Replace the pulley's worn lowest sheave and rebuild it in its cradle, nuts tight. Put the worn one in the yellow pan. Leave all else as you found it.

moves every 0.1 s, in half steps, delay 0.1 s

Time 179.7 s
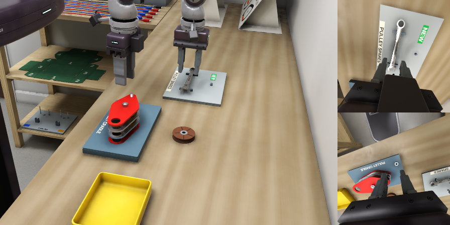C531 R480603465500600499526500597036e442488450 L524612502500600500598500478038e485497507

R495536505502398500500
R496532500502398500500
R498526498502402498500
R498518498502414498500
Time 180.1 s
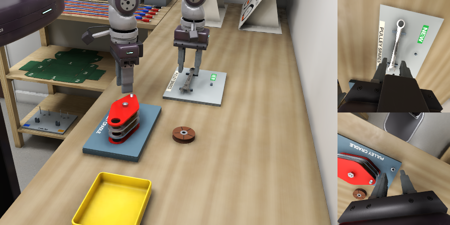C531 R480610468500600500453500588036e445494453 L524612502500600500598500478038e485497507

R498512498500434500500
R498506500500464500500
hold
R498498500500498498500
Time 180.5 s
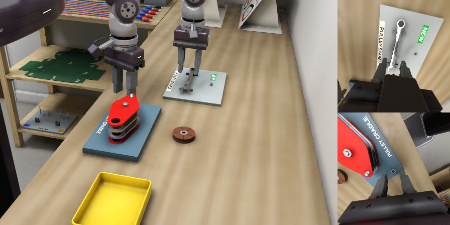C531 R480614468500600500417500556036e446497453 L524612502500600500598500478038e485497507

hold
R496498498500500500500
hold
hold
hold
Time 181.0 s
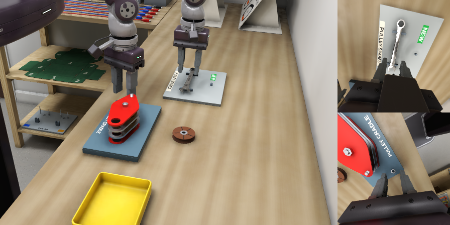C531 R480614468500600500417500555036e446497453 L524612502500600500598500478038e485497507

R498508498500500500488
R497520496
R497526496
R496526498
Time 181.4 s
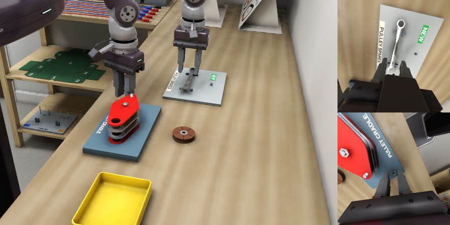C531 R480617467500600500417500555024e447499453 L524612502500600500598500478038e485497507

R496522498
R496516498
hold
hold
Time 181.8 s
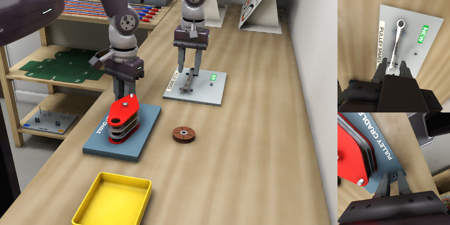C531 R479621467500600500417500555024e448502454 L524612502500600500598500478038e485497507

hold
R498500500500500500476
hold
hold
hold
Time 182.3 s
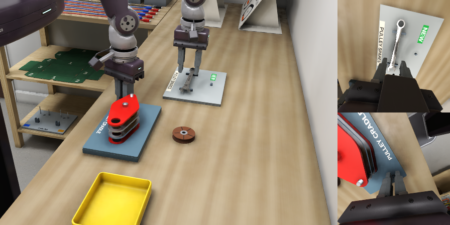C531 R479621467500600500417500555012e448503454 L524612502500600500598500478038e485497507

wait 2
R498488498500476498500
R498478498500448500500
R496464500500422500500
R498452500502408500500
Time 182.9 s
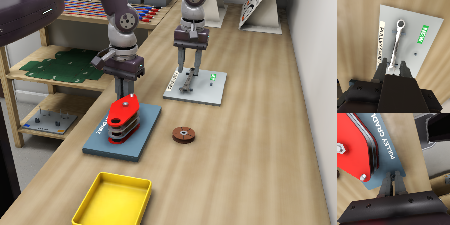C531 R480619467500600500408500539012e448501454 L524612502500600500598500478038e485497507

R496440500502400500500
R499434494500400500500
R507446475500398500500
R514466455500400502500
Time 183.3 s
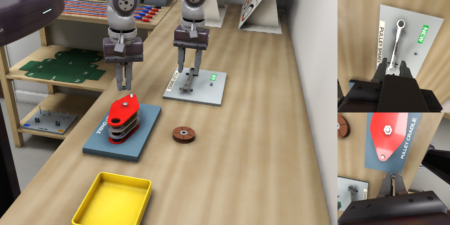C531 R480607467501600501405501469012e444492452 L524612502500600500598500478038e485497507

R514482449500400502500
R512494453500402500500
R508498467502416500500
R505498478500434500500
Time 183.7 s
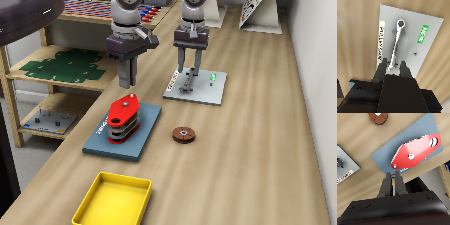C531 R483603457500600500450500414012e444488445 L524612502500600500598500478038e485497507

R501498488500462498500
R499500496500486498500
hold
hold
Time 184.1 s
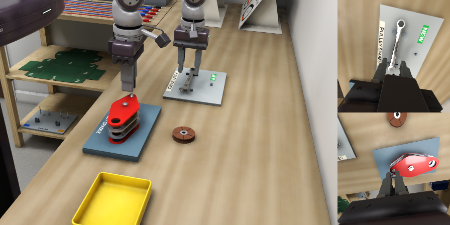C531 R484603454500600500479500402012e445488443 L524612502500600500598500478038e485497507

hold
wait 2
R504502497
R509504495
R509506495
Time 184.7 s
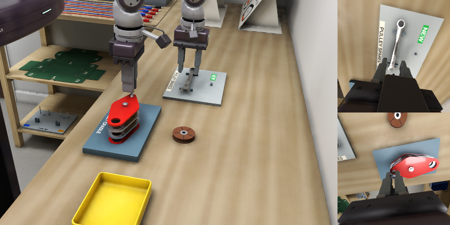C531 R485603454500600500479500402012e445489443 L524612502500600500598500478038e485497507

R504508497
R500508498
R498508500
R498506500
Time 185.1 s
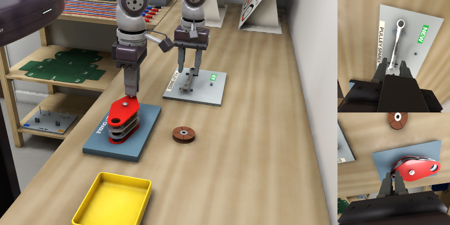C531 R486605454500600500479500402012e447491443 L524612502500600500598500478038e485497507

R498506498
hold
hold
hold
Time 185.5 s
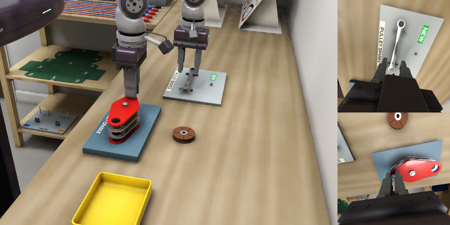C531 R486606454500600500479500402012e447492443 L524612502500600500598500478038e485497507

R498502498500548500500
R498502498500596500500
R498502500500616500500
R498502500500616500500
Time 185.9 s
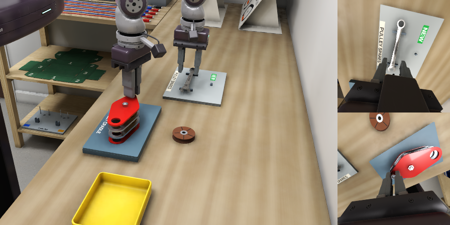C531 R486606454500600500439500421012e447492443 L524612502500600500598500478038e485497507

R500502500500618500500
R500502500500618500500
R500502498500618500500
R500502498500618500500
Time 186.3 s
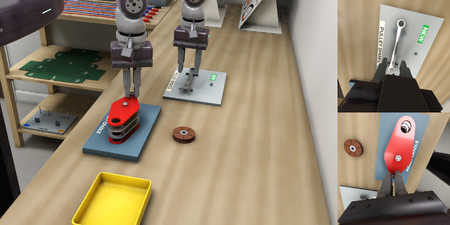C531 R486606454500600500400500495012e447492443 L524612502500600500598500478038e485497507

R500502498498616500500
R500502498498618500500
R500502498498618500500
R500502498498618498500
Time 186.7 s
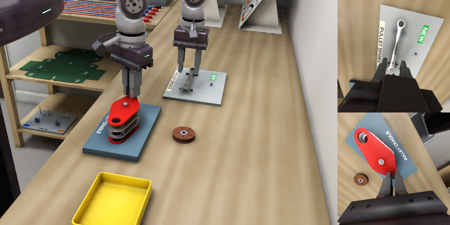C531 R486606454500600500430500572012e447492443 L524612502500600500598500478038e485497507

R500502498498618498500
R500502498498618500500
R500502498498618500500
R500502498498618500500
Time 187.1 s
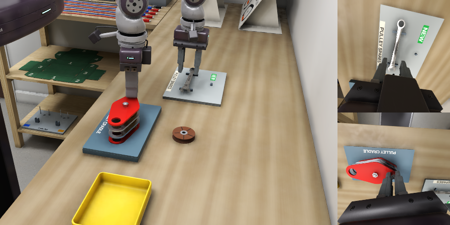C531 R486607454500600500508500600012e447492443 L524612502500600500598500478038e485497507

R498502498498618498500
R498502498498618498500
R498502498498618500500
R500502498498618500500
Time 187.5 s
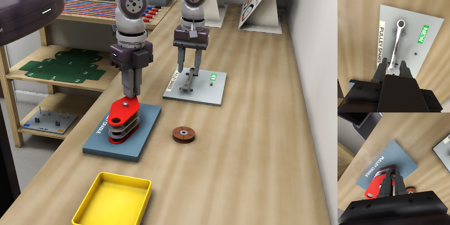C531 R486607454500600500581500558012e447492444 L524612502500600500598500478038e485497507

R498502498498618500500
R498502498498618500500
R498502498500618500500
R498502498500616500500
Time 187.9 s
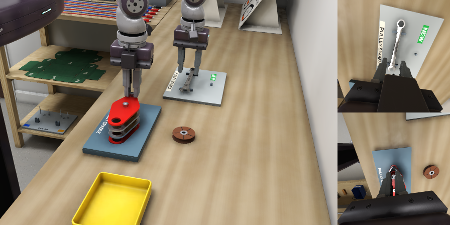C531 R486607454500600500597500476012e448492444 L524612502500600500598500478038e485497507

R498502498498616500500
R498502498498610500500
R498502498500572500500
R498502498500528500500
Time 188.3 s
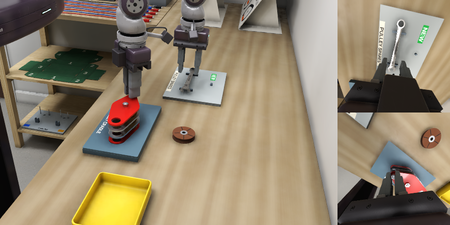C531 R486607454500600500551500414012e448492444 L524612502500600500598500478038e485497507

hold
hold
R498502498500498500510
R498502498500494500500
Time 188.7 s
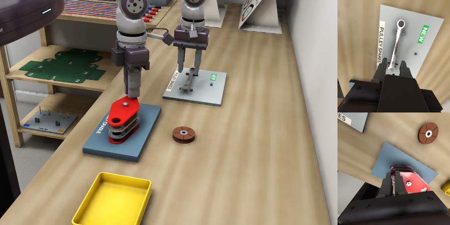C531 R486607454500600500546500411012e448492444 L524612502500600500598500478038e485497507

R498502498500488500500
R498498500500480500500
R496496500502466500500
R496496500502448500500
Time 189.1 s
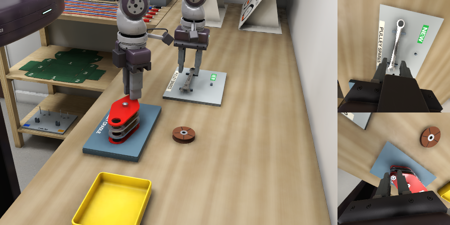C531 R486607454500600500557500418022e448492444 L524612502500600500598500478038e485497507

R496498498500420500500
R498498498500392500500
R498498500502380500500
R498498500502378500500
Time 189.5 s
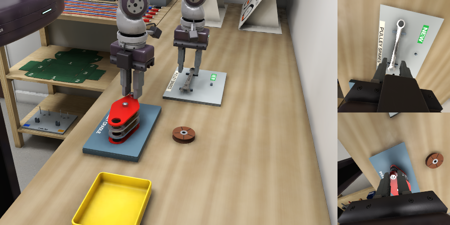C531 R486607454500600499595500468022e448492444 L524612502500600500598500478038e485497507

R496498500502378500500
R496498500502380500500
R498498498502380500500
R498498498502380500500
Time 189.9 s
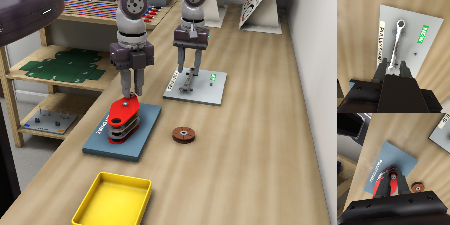C531 R486607454500600500584500554022e448492444 L524612502500600500598500478038e485497507

R498498498502378500500
R498498500500378500500
R498498500500378500500
R496498500502378500500
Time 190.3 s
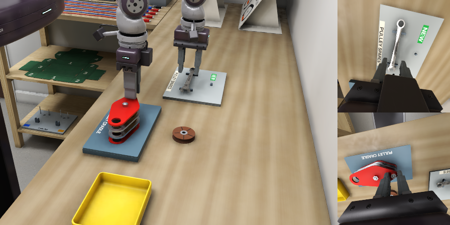C531 R486607454500600499510501599022e448492444 L524612502500600500598500478038e485497507

R496500498502378500500
R498498498502378500500
R498498500502378500500
R498498500502378498500
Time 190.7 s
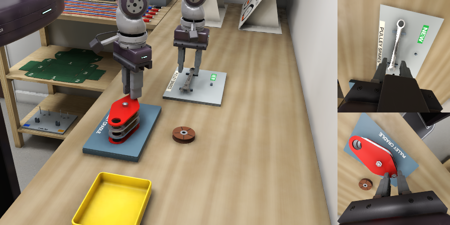C531 R486607454500600500428500570022e448492443 L524612502500600500598500478038e485497507

R496498500500380498500
R496498498500378500500
R496498498500380500500
R498498500502380500500
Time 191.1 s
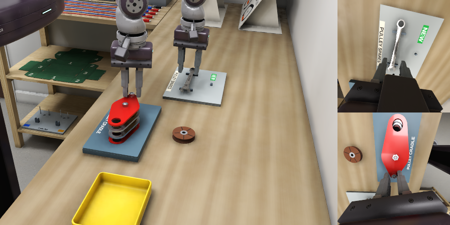C531 R486607454500600500401500488022e447492443 L524612502500600500598500478038e485497507

R498498500502378500500
R498498498502386500500
R498498498500428498500
hold
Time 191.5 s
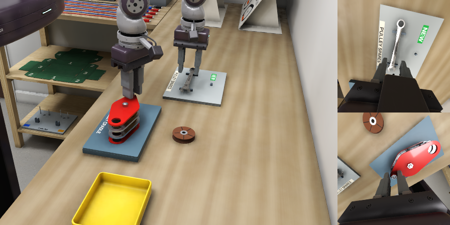C531 R486606454499600500442500418022e448492443 L524612502500600500598500478038e485497507

R496498500500496500500
hold
hold
R498498500500506500478
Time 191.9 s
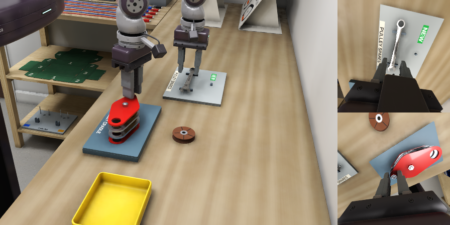C531 R486606454500600500447500415022e448492443 L524612502500600500598500478038e485497507

R498498500500514500500
R498498500500536500500
R498498500500558500500
R498498500500586500500
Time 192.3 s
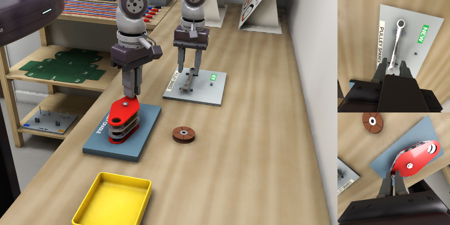C531 R486606454500600500432500427012e448492443 L524612502500600500598500478038e485497507

R498500500498610500500
R498500500498620500500
R498500500498622500500
R500500500498620500500
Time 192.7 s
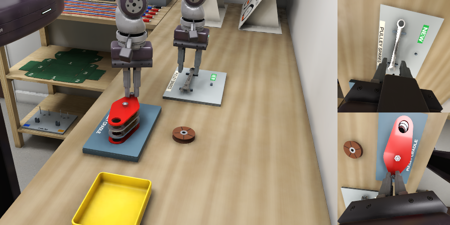C531 R486606454500600501400500498012e448492443 L524612502500600500598500478038e485497507

R500500500498622500500
R500500500498620500500
R500500498498622498500
R500500498498622498500
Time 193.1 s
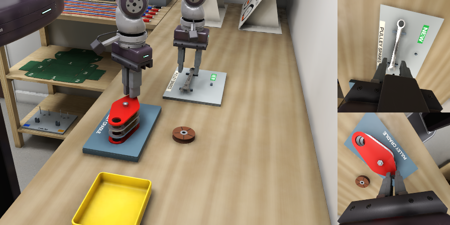C531 R486606454500600500436500577012e448492443 L524612502500600500598500478038e485497507

R500500498498620500500
R500500498498622500500
R500500498498622500500
R500500498498622498500
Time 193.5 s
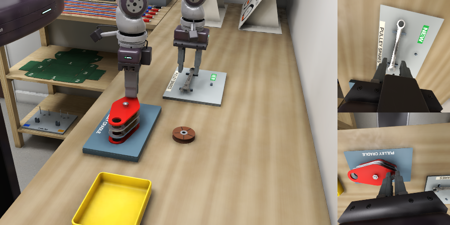C531 R486607454500600500520500598012e448492444 L524612502500600500598500478038e485497507

R500500498498622498500
R498500498498620500500
R499500496498624500500
R499500496498622500500
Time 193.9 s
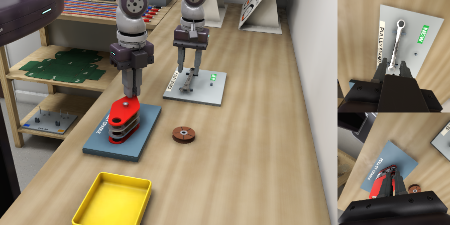C531 R486607454500600500589501546012e448492444 L524612502500600500598500478038e485497507

R498500498498622500500
R498500498498620500500
R498500498498622500500
R498500498498622500500
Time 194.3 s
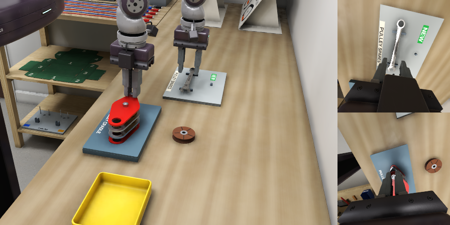C531 R486607454500600500591500458012e448492444 L524612502500600500598500478038e485497507

R496500498498612500500
R496500498500572500500
R498500498500528500500
hold
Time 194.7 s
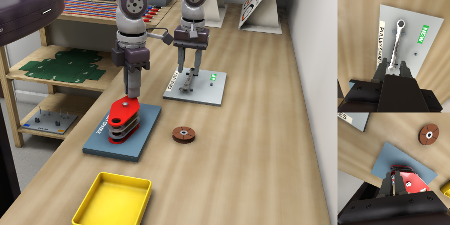C531 R486607454500600500547500412012e448492444 L524612502500600500598500478038e485497507

hold
R498500498500496500510
R498500498500494500500
R498500498500486500500
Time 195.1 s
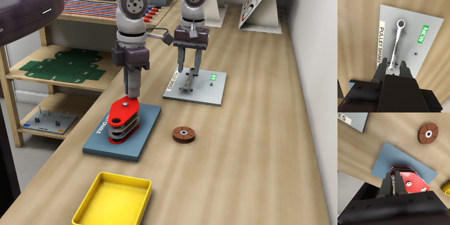C531 R486607454500600500547500412022e448492444 L524612502500600500598500478038e485497507

R498498500500478500500
R496496500502466500500
R496496500502450500500
R496498500500420500500
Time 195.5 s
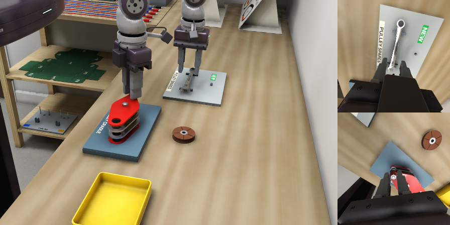C531 R486607454500600500564500423022e448492444 L524612502500600500598500478038e485497507

R498500498500392500500
R498500498502380500500
R498498500502380500500
R498498500502378500500
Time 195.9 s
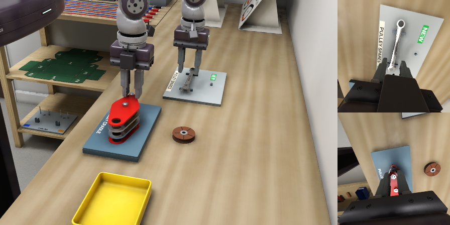C531 R486607454500600500600500490022e448492444 L524612502500600500598500478038e485497507

R498498500502380500500
R498498498502378500500
R498498498502378500500
R496498498500378500500
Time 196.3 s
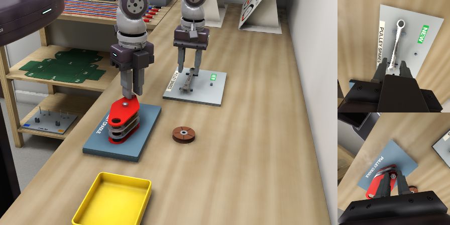C531 R486607454500600500570500572022e448492444 L524612502500600500598500478038e485497507

R496498500500380500500
R498498500502378500500
R498498500502378500500
R498498500502376500500
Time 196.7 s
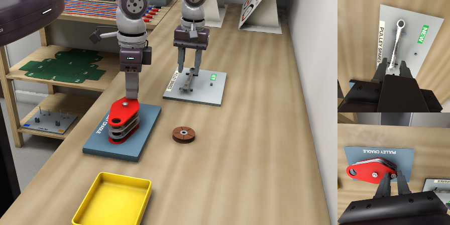C531 R486607454500600500488500599022e448492444 L524612502500600500598500478038e485497507

R496498500502378500500
R498500498502378500500
R498500498502380498500
R498498498500380498500
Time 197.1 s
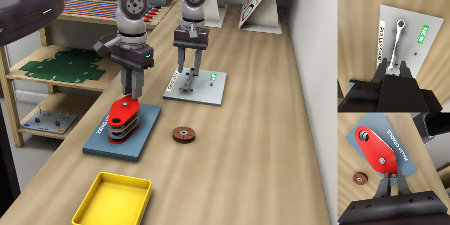C531 R486607454500600500415500552022e448492443 L524612502500600500598500478038e485497507

R496498500500378500500
R496498500500378500500
R498498500502378500500
R498498498502380500500
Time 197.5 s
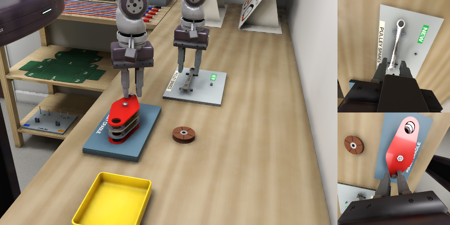C531 R486607454500600500406500465022e448492444 L524612502500600500598500478038e485497507

R498498498502388500500
R496498500500428498500
R496498500500474498500
hold
